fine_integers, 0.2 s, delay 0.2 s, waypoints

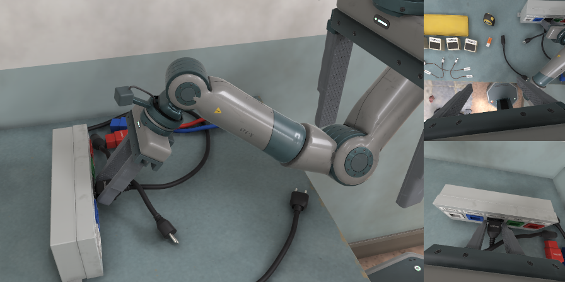R 830 -300 58, 61 -11 -79, -18 -98 0, 42. L 600 58 349, 0 0 -100, 0 -100 0, 128. Camera 907 330 666, -33 -70 -63, -91 41 1
82960,-30000,5791,29016,-2567,10009,4181,59988,5826,34875,31412,15,-26,12800

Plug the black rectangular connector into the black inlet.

82516,-30015,5791,29035,-2579,9941,2406,59990,5827,34875,31418,20,-17,12800
